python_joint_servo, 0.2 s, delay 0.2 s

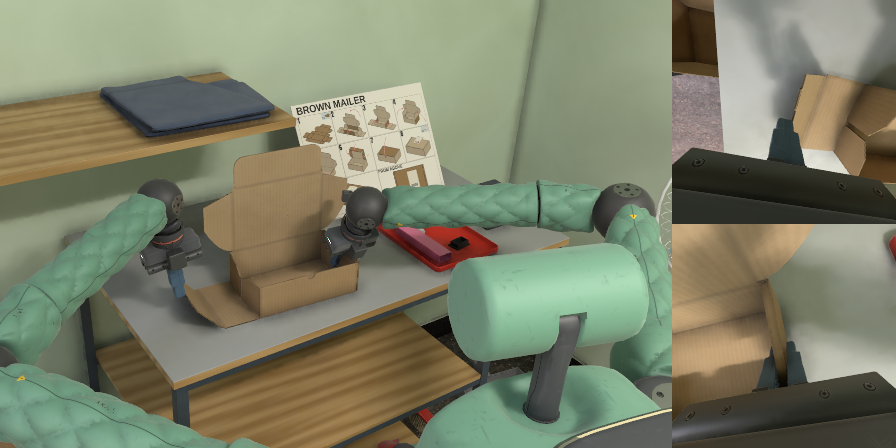R joints 101 36 -102 100 -108 68 -119, 894 -94 37, 48 6 -87, 14 -99 0, 9. L joints 93 49 -86 94 97 -89 53, 842 277 66, 2 -13 -99, 14 -98 13, 0. Torso joints 454. Base. Camera -507 529 972, 80 -35 -48, -37 -93 5
right.servo_j([1.755, 0.628, -1.774, 1.742, -1.892, 1.180, -2.071])
right.gripper.move(0.009)
left.servo_j([1.629, 0.860, -1.507, 1.643, 1.689, -1.561, 0.929])
left.gripper.move(0.000)
torso.move(0.454)
base.move(0.000, 0.000, 0.000)

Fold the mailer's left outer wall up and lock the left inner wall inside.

right.servo_j([1.754, 0.626, -1.772, 1.743, -1.890, 1.176, -2.069])
right.gripper.move(0.006)
left.servo_j([1.593, 0.916, -1.467, 1.649, 1.731, -1.512, 0.872])
base.move(0.000, 0.000, 0.001)
